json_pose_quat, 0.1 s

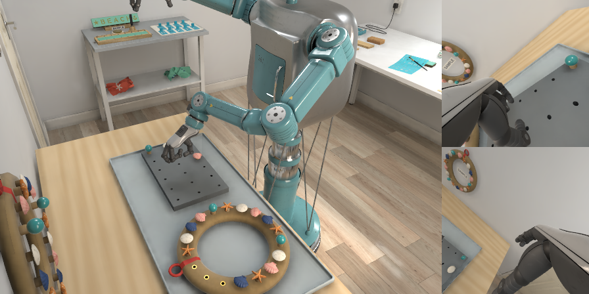R 490 -170 534, 0 -1 -100, 100 0 0, 96, tips 15 -12 123, 21 106 124, 4 106 125. L 530 87 77, 2 1 -100, -97 -22 -2, 25, tips 16 -19 106, 16 -74 107, 6 -44 74. Base. Camera 838 1033 820, -37 -73 -57, -89 45 0
{"right": {"position": [0.490, -0.170, 0.534], "rotation": [0.002, 0.707, 0.707, -0.002], "gripper": 0.096, "thumb": [0.015, -0.012, 0.123], "index": [0.021, 0.106, 0.124], "middle": [0.004, 0.106, 0.125]}, "left": {"position": [0.530, 0.087, 0.077], "rotation": [0.008, -0.782, 0.623, -0.004], "gripper": 0.025, "thumb": [0.016, -0.019, 0.106], "index": [0.016, -0.074, 0.107], "middle": [0.006, -0.044, 0.074]}, "base": [0.000, 0.000, 0.000]}

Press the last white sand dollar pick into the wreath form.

{"right": {"position": [0.490, -0.170, 0.535]}, "left": {"position": [0.527, 0.031, 0.077], "rotation": [0.006, -0.747, 0.665, -0.005], "thumb": [0.016, -0.018, 0.106]}}
